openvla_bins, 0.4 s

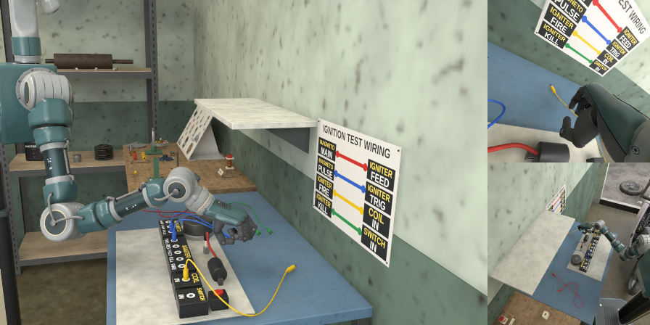R -12 210 1163, 21 93 29, 98 -20 -7, 8, tips 18 30 107, 18 63 108, 6 43 74, -10 40 66, -21 39 59. Base. Camera 584, 2 -97 -25

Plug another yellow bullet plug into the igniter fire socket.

191 148 152 169 161 154 22 128 128 128 128 128 128 128 128 128 128 128 128 128 128 128 128 128 128
